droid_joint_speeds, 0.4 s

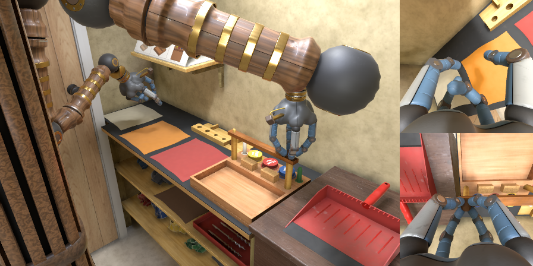R joints 62 73 -107 108 68 -80 6, 604 -314 987, 0 0 -100, 72 69 0, 19, tips 0 -20 178, 19 0 178, 0 19 178, -20 0 178. L joints 17 -13 14 128 17 -77 71, 543 449 972, 64 9 -77, 15 -99 1, 77, tips 0 67 179, 32 0 179, 0 -30 179, 26 0 114. Torso joints 521. Base. Camera -171 -857 1531, 54 71 -46, 78 -63 -5

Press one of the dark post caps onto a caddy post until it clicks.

[0.00, -0.02, -0.01, -0.01, -0.02, 0.01, 0.00, 0.98, 0.000, 0.000, 0.000, 0.000, 0.000, 0.000, 0.000, 0.000, 0.000, 0.000, 0.000, 0.000, 0.00, 0.00, 0.00, 0.00, 0.00, 0.00, 0.00, 0.60, 0.000, 0.000, 0.000, 0.000, 0.000, 0.000, 0.000, 0.000, 0.000, 0.000, 0.000, 0.000, 0.000, 0.000, 0.000, 0.000]
